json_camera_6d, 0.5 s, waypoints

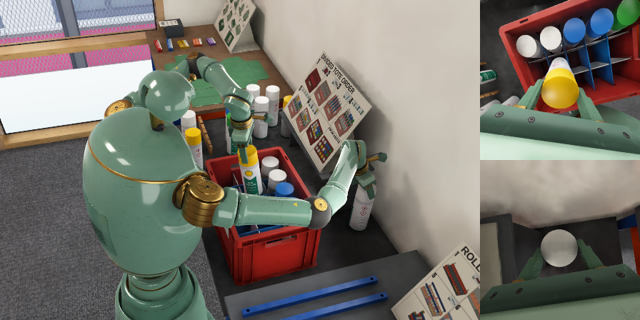R 441 102 1554, 39 61 69, 35 60 -72, 63. L 24 -24 1473, 13 74 66, -22 67 -71, 63. Base. Camera 1264, 1 -77 -64
{"right": {"position": [0.441, 0.102, 1.554], "rotation": [0.855, -0.519, -0.019, 0.348, 0.600, -0.721], "gripper": 0.063}, "left": {"position": [0.024, -0.024, 1.473], "rotation": [0.967, 0.047, -0.249, -0.215, 0.672, -0.708], "gripper": 0.063}, "base": [0.000, 0.000, 0.000]}

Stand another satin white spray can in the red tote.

{"right": {"position": [0.441, 0.102, 1.555], "rotation": [0.855, -0.518, -0.019, 0.348, 0.599, -0.721], "gripper": 0.053}, "left": {"position": [0.049, 0.043, 1.541], "rotation": [0.976, 0.144, -0.165, -0.219, 0.619, -0.754], "gripper": 0.053}, "base": [0.000, 0.000, 0.000]}
